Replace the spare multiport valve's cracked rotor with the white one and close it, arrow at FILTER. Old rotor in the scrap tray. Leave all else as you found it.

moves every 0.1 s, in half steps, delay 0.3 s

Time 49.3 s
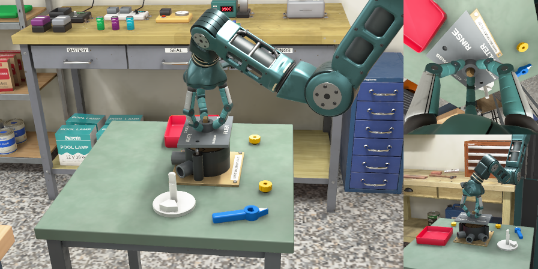C525 R496622533500600500524500403026t500479652i518510652m480512652e557588491

R498500484m528480481
R502500502m528480481
R502498514m528480481
R499496496t499523488m528480481
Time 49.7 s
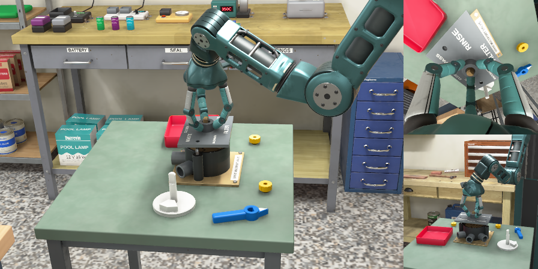C525 R496622533500600500524500403026t500479652i518510652m480512652e557588491

R498496486t499523488m527480481
R501496504t499523488m527480481
R502496514t499523488m527480481
R499496496t499523488m527480481
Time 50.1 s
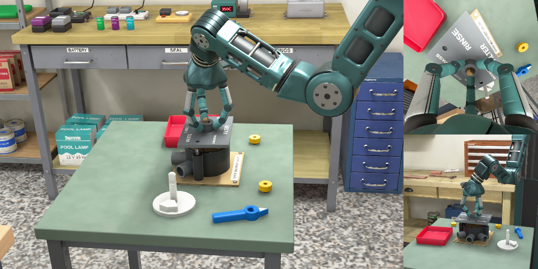C525 R496622533500600500524500403026t500479652i518510652m480512652e557588491

R498498486t499523488m527480481
R501498504t499523488m527480481
R504496515t499524488m527480481
R501494496t499524488m527480481
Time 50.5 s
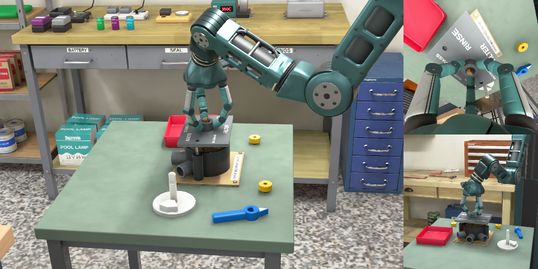C525 R496621533500600500524500403026t500479652i518510652m480512652e556588491

R498496484t499524488m527480481
R501498504t499524488m528480481
R502496514t499524488m528479481
R499496496t499524487m528479481
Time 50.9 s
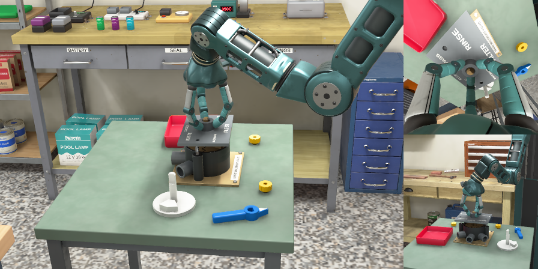C525 R496621533500600500524500403026t500479652i518510652m480512652e556588491

R498496486t499524487m528479481
R501496504t499524487m528479481
R502496514t499524488m528479481
R501496496t499524488m528479481
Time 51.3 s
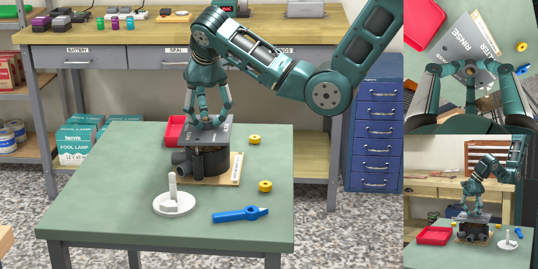C525 R496621533500600500524500403026t500479652i518510652m480512652e556588491

R498496484m528479481
R502498502t499524487m528479480
R502496514t499524487m528479480
R501496496m528479481
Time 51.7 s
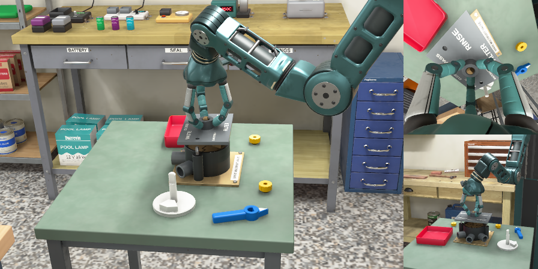C525 R496620533500600500524500403026t500479652i518510652m480512652e556588492

R498496486m528479481
R501498504m528479481
R502496514i475486484m528479481
R501496496m528479481
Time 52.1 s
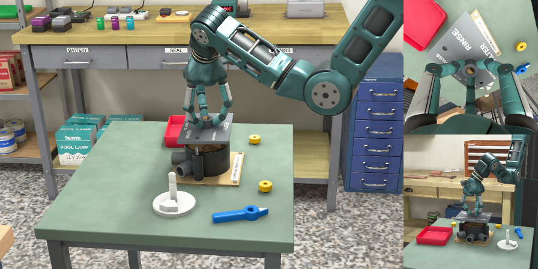C525 R496620533500600500524500403026t500479652i518510652m480512652e556588492

R498496486m528479481
R501498504m528479481
R502496514m528479481
R499496496m528479481
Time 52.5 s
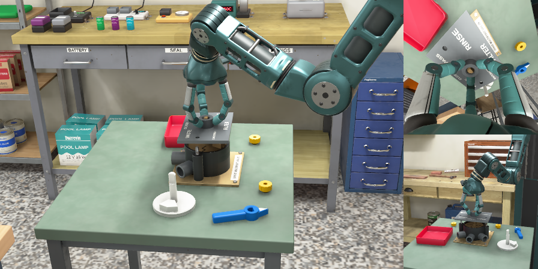C525 R496619533500600500524500403026t500479652i518510652m480512652e556588492

R498496484m528479481
R502498502t499524487m528479480
R504496515t499524487m528479480
R500496498t499524487m528479480
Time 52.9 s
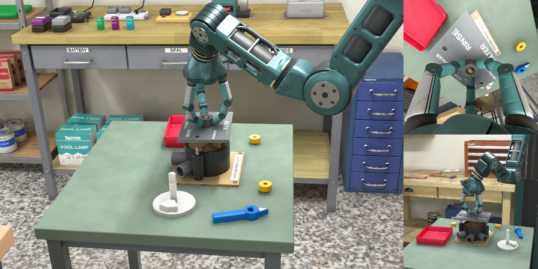C525 R496619534500600500524500403026t500479652i518510652m480512652e556588492

R498496484t499524487m528479480
R500498498t499524487m528479480
R502496512t499524487m528479480
R501496508t499524487m528479480
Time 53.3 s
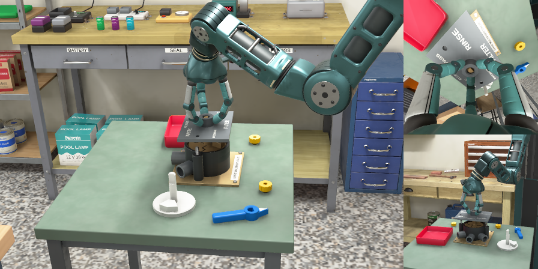C525 R496619533500600500524500403026t500479652i518510652m480512652e556588492

R498498498t499524487m528479480
Rt499524487m528479480
Rt499524487m528479480
Rt499524487m528479480
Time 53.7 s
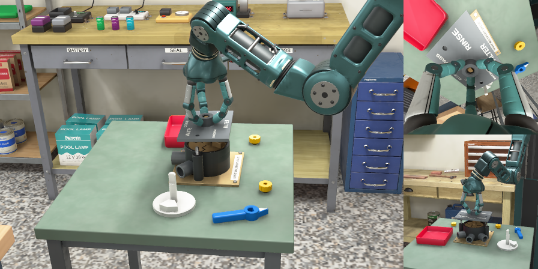C525 R496618534500600500524500403026t500479652i518510652m480512652e556587492

Rt499524487m528479480
R500500498t499524487m528478480
R501504494t499524487m528478480
R501504496t499524487m528478480
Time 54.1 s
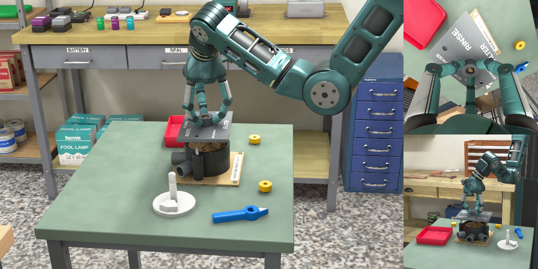C525 R496618533500600500524500403026t500479652i518510652m480512652e555587492

R502502510t499524487m528478480
R502498514t499524487m528478480
R499496494t499524487m528478480
R498496484t499524487m528478480
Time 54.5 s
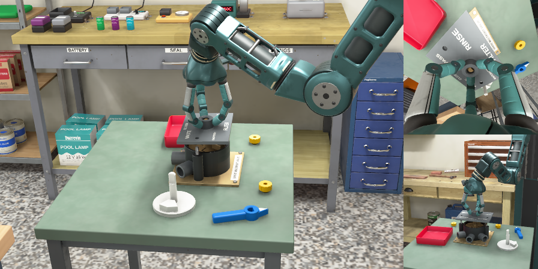C525 R496619533500600500524500403026t500479652i518510652m480512652e556588491

R502496502t499524487m528478480
R502496514t499523488m528478480
R499496496t499524488i475486485m528478480
R498498486t499524487m528478480
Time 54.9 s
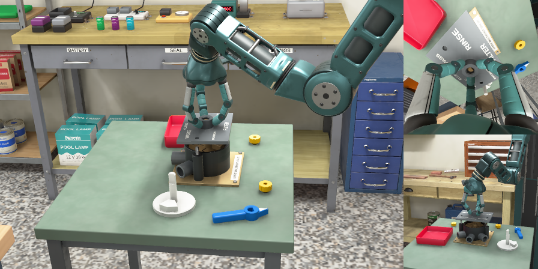C525 R496619532500600500524500403026t500479652i518510652m480512652e556588491

R501498504t499524487m528478480
R504496515t499524487m528478480
R501496496t499524487m528478480
R498496484t499524487m528478480
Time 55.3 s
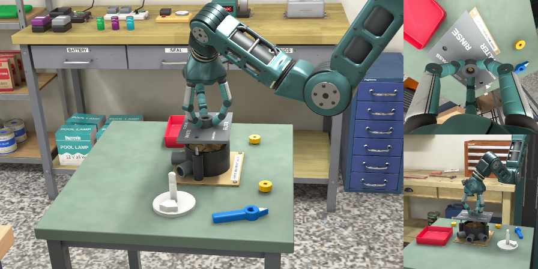C525 R496619533500600500524500403026t500479652i518510652m480512652e556588491

R500498502t499524487m528478480
R502496514t499524488m528478480
R501496496t499524488i475486485m528478480
R498496486t499524488m528478480
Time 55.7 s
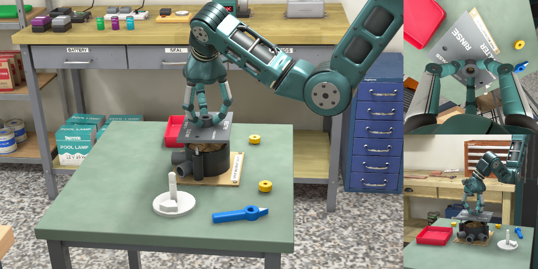C525 R496618532500600500524500403026t500479652i518510652m480512652e556588491

R501498504t499524487m528478480
R502496514t499524487i476486485m528478480
R501496496t499524487m528478480
R498498486t499524487m528478480
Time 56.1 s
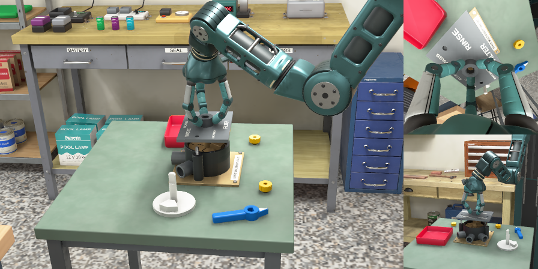C525 R496618532500600500524500403026t500479652i518510652m480512652e556588491

R501498504t499524487m528478480
R502496514t499524488m528478480
R499496496t499524487m528478480
R498496484t499524487m528478480
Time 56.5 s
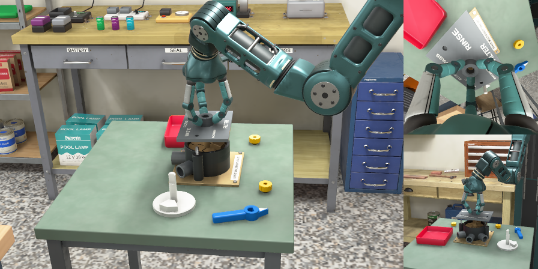C525 R496618532500600500524500403026t500479652i518510652m480512652e555587491

R502496502t499524487m528478480
R504496515t499524488m528478480
R501496496t499524487m528478480
R498498486t499524487m528478480
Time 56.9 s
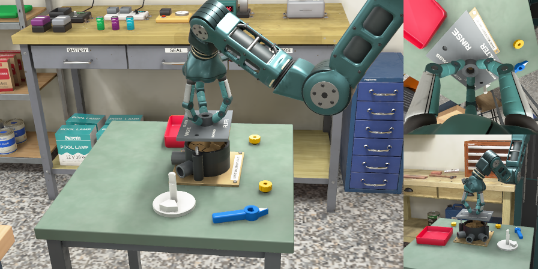C525 R496617532500600500524500403026t500479652i518510652m480512652e555587491

R501498504t499524487m528478480
R502496514t499524487m528478480
R499496496t499524487m528478480
R498496486t499524487m528478480
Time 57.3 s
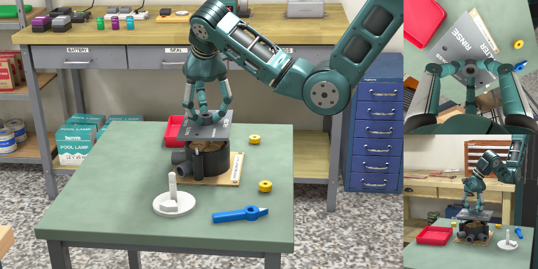C525 R496617532500600500524500403026t500479652i518510652m480512652e555587491

R501496504t499524487m528478480
R502496514t499524488m528478480
R499498496t499524487m528478480
R498498486t499524487m528478480
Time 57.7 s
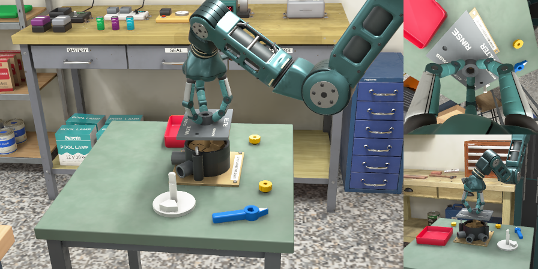C525 R496616532500600500524500403026t500479652i518510652m480512652e555587492

R501496504t499524487m528478480
R504496515t499524487i476487485m528477480
R501496496t499524487m528478480
R498496484t499524487m527478480
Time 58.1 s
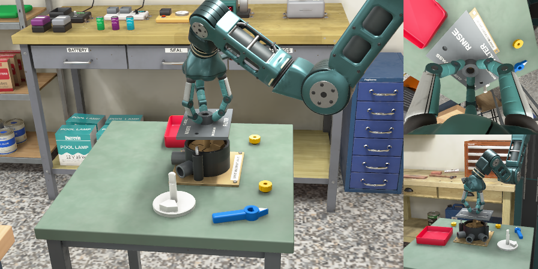C525 R496616533500600500524500403026t500479652i518510652m480512652e555587492

R500496502t499524487m527478480
R502498514t499524487m527478480
R501498496t499524487m527478480
R498496486t499524487m527477480
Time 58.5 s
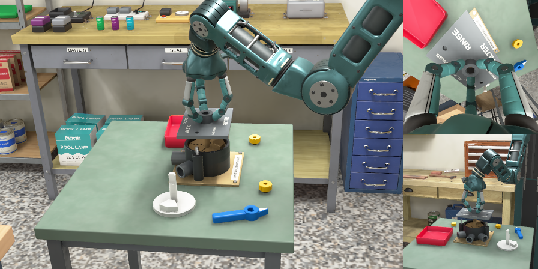C525 R496616532500600500524500403026t500479652i518510652m480512652e555587492

R501496504t499524487m527477480
R502498514t499524487m527477480
R499500496t499524487m527478480
R498498484t499524487i476487485m527477480
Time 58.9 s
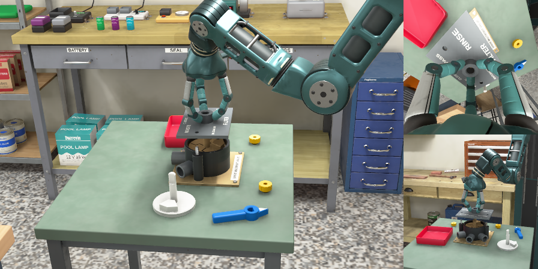C525 R496616532500600500524500403026t500479652i518510652m480512652e555587492

R500498500t499524487i476487485m527477480
R502498512t499523488i476487485m527477480
R501494506t499523487i476487485m527477480
R500490498t499524487i476487485m527477480
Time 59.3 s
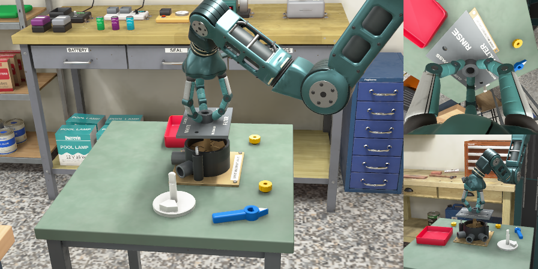C525 R496616532500600500524500403026t500479652i518510652m480511652e555587492

R501488496t499524487i476487485m527477480
R500490498t499523488i476487485m527477480
Rt499523488i476487485m527478480
Rt499523488i476487485m527477480
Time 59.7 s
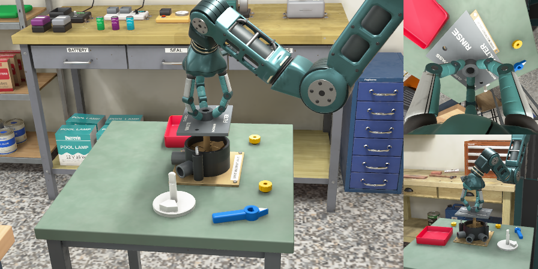C525 R496614533500600500524500403026t500479652i518510652m480512652e554587492

Rt499523488i476487485m527477480
Rt499523488i476487485m527477480
R498494498500498500500t499523487i476487485m527477480
R494482497500494500500t499523487i476487485m527477480
R483476493500490500500t499523488i476487485m527477480
R460482484500484500500t499523488i476487485m527477480
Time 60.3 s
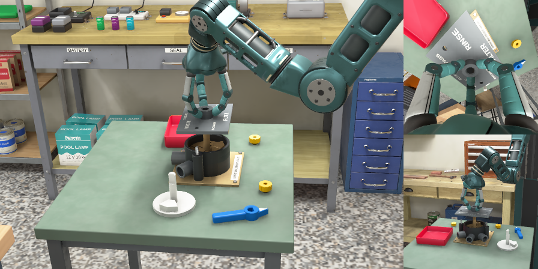C525 R496613533500600500524500403026t500479652i518510652m480512652e554586493

R437494474500476500500t499523488i476487485m527477480
R422510470500470500500t499523488i476487485m527477480
R414524467500466502500t499523488i476487485m527477480
R414536467500466502500t499523488i476487485m527477480
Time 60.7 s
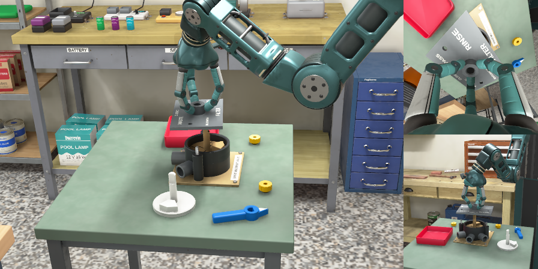C525 R490610531500600500534500406026t500479652i518510652m480512652e550584493

R416544467500466502500t499523488i476487485m527477480
R420552468500464502500t499523488i476487485m527477480
R428560471500464502500t499523488i476487485m527477480
R435570476500466502500t499523488i476487485m527477480
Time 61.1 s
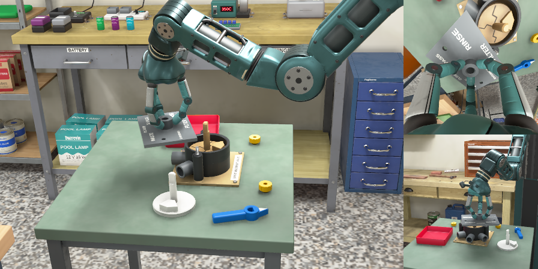C525 R471616524500600500556500417026t500479652i518510652m480512652e542580491

R446576480500468502500t499523488i476487485m527477480
R462578486500468502500t499523488i476487485m527477480
R477570492500474502500t499523488i476487485m527477480
R492552497500484502500t499523488i477487485m527477480
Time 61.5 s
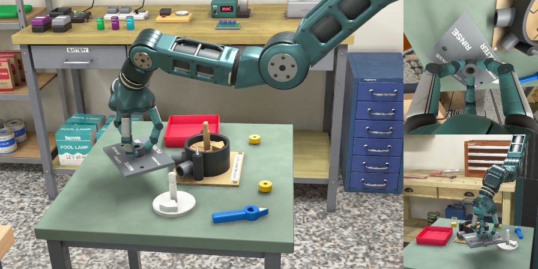C525 R456630518501600500576499435026t500479652i518510652m480512652e534573490

R500534500t499514494i485492493m518486490
R500518502500498502500t500502499i497498499m503497499
R500506500t500499500i501500500m499500500
Rt500499500i501501500m499501500
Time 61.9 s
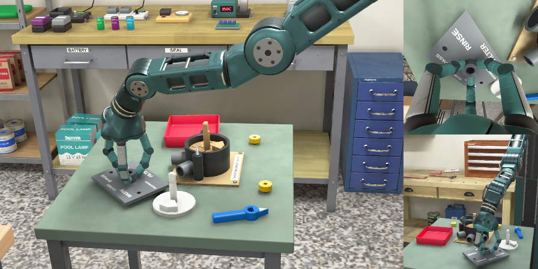C525 R452644516501600499585499448026t500479652i518510652m480512652e528566492

R500502500t500499499i501501499m499501499
Rt500498499i502501499m498501499
Rt500493500i507504500m494503500
Rt500493500
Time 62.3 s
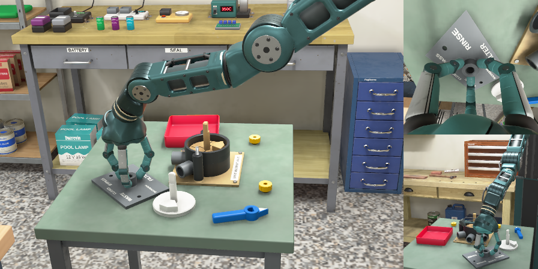C525 R452645516500600499586500448031t500476653i520511652m478513653e527565492

R500490500t500503501i497499501m503498501
R500474500t500504500i497498500m504498500
R510456503500508500500m505497500
R523440508500518500500m502499499
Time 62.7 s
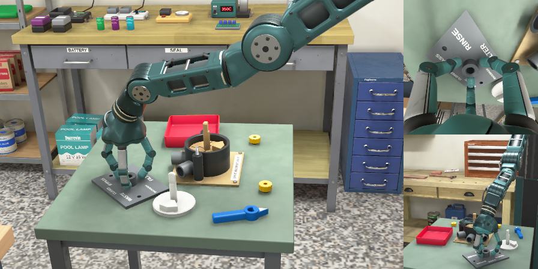C525 R452645516500600499586500448043t500470652i525515652m473515652e527565492

R540432516500526500500t500508497i489494495m511494495
R557432523500532500500t500501500i499499500m502499500
R571438527500534498500t500503499i496498498m505497498
R576444530500534498500t500509497i489494495m512493495
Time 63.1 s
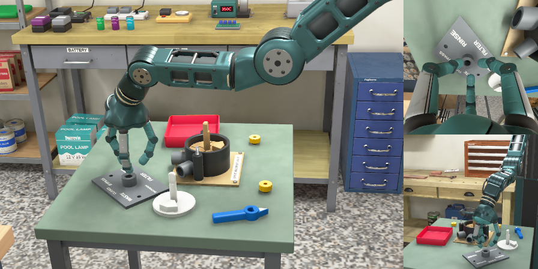C525 R455635517500600500581500441033t500475652i521512652m478512652e532571491

R580450534500534498500t500500501i500500501m501500500
R584456535500536498500t500506498i493496497m507496497
R586464535498536498500t500495503i508504504m492505504
R586472535498534498500
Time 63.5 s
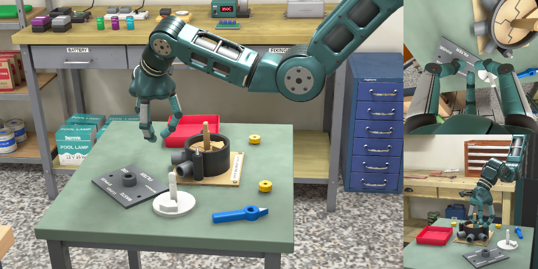C525 R470621523499600500563501423013t500483650i512507648m488507649e542579491

R578484532500530498500
R561500525500524498500t500498501
R540518518500516498500
R519534509500510498500
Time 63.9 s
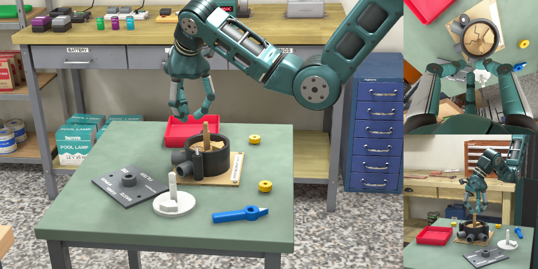C525 R488614530499600500541500409023t500480652i517510651m483510651e550585492

R506546503t500505500i497498501m503498501
R502550500
R500542500t500506500i496498500m504498500
R500530500t500505500i495497500m505497500
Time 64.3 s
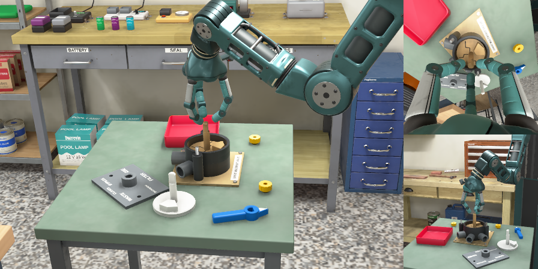C525 R496619533499600500531500405026t500479653i519511652m482511652e556588492

R500518500t500505500i495497500m505497500
Rt500505500i495497500m505497500
Rt500501499i499499499m502499499
Rt500508495i489494493m511493493
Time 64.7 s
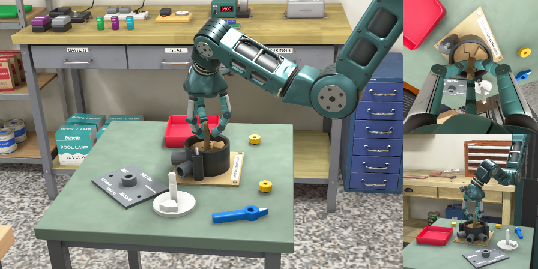C525 R496627533500600500531500405014t500486653i514508653m486508653e559589491

Rt500516491i480488486m521488486
R500492500t500521487i473485480m527484480
R500474500t500520488i474485482m526485481
R500456500
R500446502t500519489
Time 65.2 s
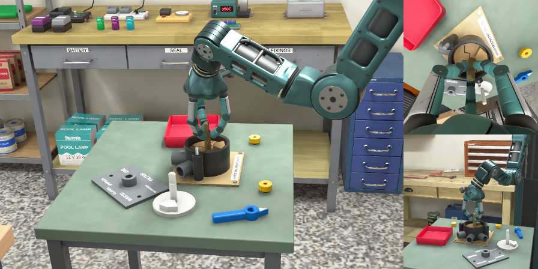C525 R496628533500600500531500405009t500488652i512507652m488507652e559589491

R498444512
R494446527
R489454549
R485468575
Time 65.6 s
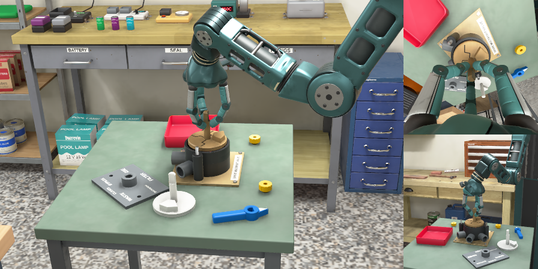C525 R496619533499600500531500405008t500489651i511507652m488507652e557588492

R482488592
R481506600
R481522600
R481534596
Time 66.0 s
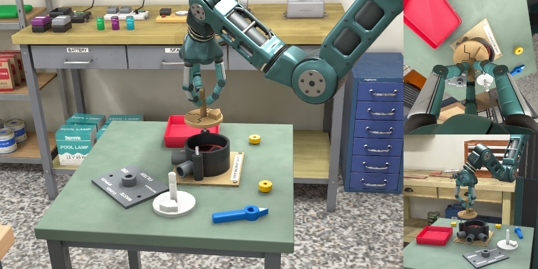C525 R494610544500600500531500405008t500489651i511507652m488507652e550583499

R483546588
R484558579
R489558557
R493550531
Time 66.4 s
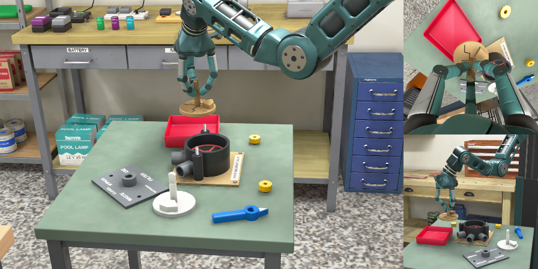C525 R490614565500600499531499405008t500489651i511507652m488507652e546574511

R496534512
R500516502
hold
hold
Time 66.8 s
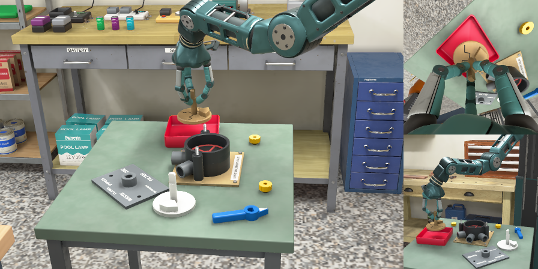C525 R488624578500600499531499405008t500489651i511507652m488507652e543567519

hold
R498510500
R498522498
R500528498
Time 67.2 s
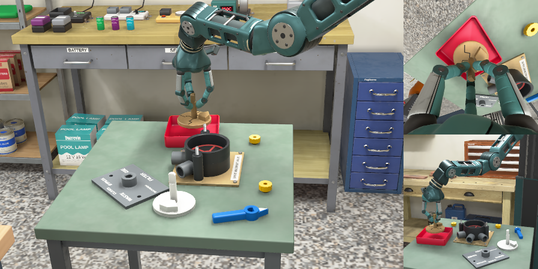C525 R487627579500600500531500405008t500489651i511507652m488507652e543567519

R500530500
R500530500
R500526500t500514492i480489487m521489486
R500516500t500505497i493496496m507496496
